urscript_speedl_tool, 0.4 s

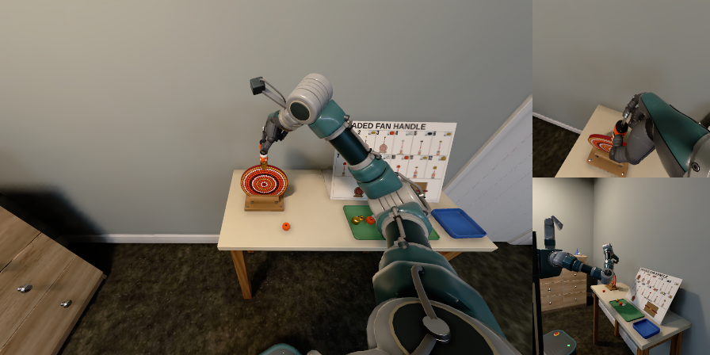R -11 294 473, -43 90 1, 3 0 100, 22, tips 17 22 107, 17 72 108, 7 44 74, -10 41 66, -21 39 59. Base. Head -25 42. Camera 555, 0 67 74, 100 0 0

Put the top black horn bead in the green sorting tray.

speedl(in_tool([0.002, 0.001, -0.002, -0.01, 0.00, 0.02]), a=5)
rq_move(221)
set_thumb([0.000, 0.014, 0.000])
set_index([0.003, -0.022, 0.001])
set_middle([0.000, 0.000, 0.000])
set_ring([0.000, 0.000, 0.000])
set_little([0.000, 0.000, 0.000])
set_base([0.000, 0.000, 0.000])
set_head([0.00, 0.00])
